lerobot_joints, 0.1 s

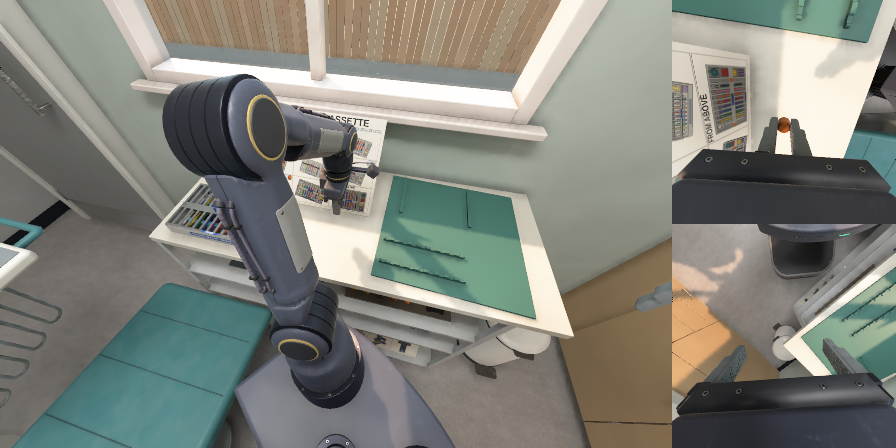R joints -16 13 10 77 -20 99 25, 413 -167 309, 0 0 -100, 0 100 0, 110. L joints -44 3 -78 110 -15 59 100, 315 425 103, 0 0 -100, -79 -61 0, 17. Torso joints 414. Base. Head 52 52. Camera 19 60 622, 39 49 -78, 78 -62 0
{"right_j1.pos": -15.9, "right_j2.pos": 12.7, "right_j3.pos": 10.5, "right_j4.pos": 76.8, "right_j5.pos": -20.4, "right_j6.pos": 99.4, "right_j7.pos": 24.5, "right_grip.pos": 100, "left_j1.pos": -44.3, "left_j2.pos": 3.4, "left_j3.pos": -78.5, "left_j4.pos": 109.7, "left_j5.pos": -15.0, "left_j6.pos": 59.0, "left_j7.pos": 100.2, "left_grip.pos": 15, "t1.pos": 414.4, "forward.pos": 0.0, "left.pos": 0.0, "turn_left.pos": 0.0, "pan.pos": 51.5, "tilt.pos": 51.6}

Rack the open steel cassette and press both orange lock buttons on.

{"right_j1.pos": -15.9, "right_j2.pos": 12.7, "right_j3.pos": 10.5, "right_j4.pos": 76.9, "right_j5.pos": -20.4, "right_j6.pos": 99.3, "right_j7.pos": 24.5, "right_grip.pos": 100, "left_j1.pos": -39.3, "left_j2.pos": -8.4, "left_j3.pos": -75.9, "left_j4.pos": 109.1, "left_j5.pos": -27.2, "left_j6.pos": 62.9, "left_j7.pos": 100.6, "left_grip.pos": 7, "t1.pos": 415.1, "forward.pos": 0.0, "left.pos": -0.1, "turn_left.pos": 0.0, "pan.pos": 51.5, "tilt.pos": 51.6}
